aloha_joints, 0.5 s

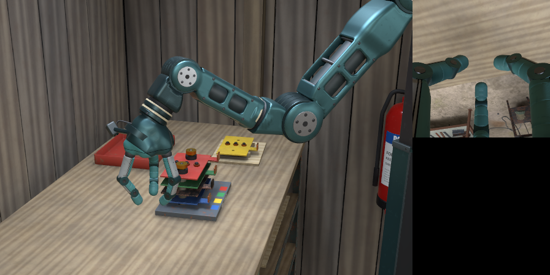R joints 12 35 86 8 -82 170, 608 -97 1071, 0 1 -100, -100 1 0, 39, tips 0 -28 153, 24 14 153, -24 14 153. Torso joints 817. Base. Camera 1003 840 1555, -45 -82 -34, -87 49 0
[0.211, 0.619, 1.506, 0.136, -1.438, 2.975, 0.26, 0.000, -0.028, 0.153, 0.024, 0.014, 0.153, -0.024, 0.014, 0.153, 0.817, 0.000, 0.000, 0.000]

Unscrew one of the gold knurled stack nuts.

[0.450, 0.621, 1.501, 0.126, -1.438, 2.980, 0.26, 0.000, -0.028, 0.153, 0.025, 0.014, 0.153, -0.025, 0.014, 0.153, 0.817, 0.000, 0.000, 0.000]
